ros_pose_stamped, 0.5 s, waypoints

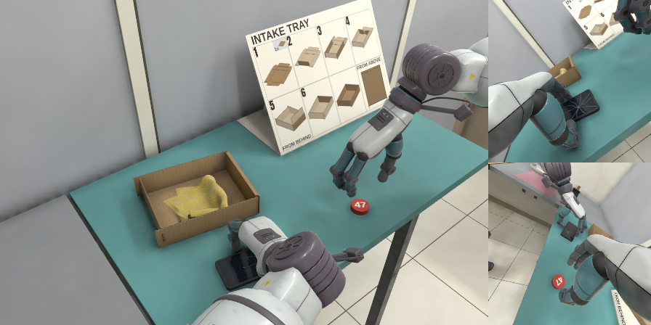R 512 -178 79, 0 -2 -100, 30 95 -2, 63, tips 21 16 153, 30 99 155, 6 100 155. L 542 99 9, 22 -4 -98, -95 21 -22, 66, tips 23 -25 134, 32 -108 158, 6 -115 155. Base. Camera 164 459 710, 58 -50 -65, -66 -75 -1
right_pose: {position: {x: 0.5121, y: -0.1776, z: 0.0795}, orientation: {x: 0.151, y: 0.988, z: -0.010, w: 0.000}}
right_gripper: {position: 0.0627}
right_thumb: {thumb_x: 0.0214, thumb_y: 0.0164, thumb_z: 0.1531}
right_index: {index_x: 0.0300, index_y: 0.0992, index_z: 0.1546}
right_middle: {middle_x: 0.0059, middle_y: 0.0998, middle_z: 0.1548}
left_pose: {position: {x: 0.5415, y: 0.0994, z: 0.0095}, orientation: {x: -0.623, y: 0.774, z: -0.084, w: 0.071}}
left_gripper: {position: 0.0660}
left_thumb: {thumb_x: 0.0233, thumb_y: -0.0251, thumb_z: 0.1341}
left_index: {index_x: 0.0322, index_y: -0.1077, index_z: 0.1578}
left_middle: {middle_x: 0.0055, middle_y: -0.1154, middle_z: 0.1545}
base: {forward: 0.0000, left: 0.0000, turn_left: 0.000}

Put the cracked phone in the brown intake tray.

right_pose: {position: {x: 0.5123, y: -0.1775, z: 0.0798}, orientation: {x: 0.151, y: 0.989, z: -0.009, w: -0.003}}
right_gripper: {position: 0.0621}
right_thumb: {thumb_x: 0.0214, thumb_y: 0.0163, thumb_z: 0.1531}
right_index: {index_x: 0.0301, index_y: 0.0990, index_z: 0.1546}
right_middle: {middle_x: 0.0059, middle_y: 0.0997, middle_z: 0.1549}
left_pose: {position: {x: 0.5420, y: 0.0988, z: 0.0760}, orientation: {x: -0.619, y: 0.778, z: -0.078, w: 0.068}}
left_gripper: {position: 0.0514}
left_thumb: {thumb_x: 0.0236, thumb_y: -0.0268, thumb_z: 0.1333}
left_index: {index_x: 0.0321, index_y: -0.0939, index_z: 0.1579}
left_middle: {middle_x: 0.0055, middle_y: -0.1151, middle_z: 0.1545}
base: {forward: 0.0000, left: 0.0001, turn_left: 0.000}
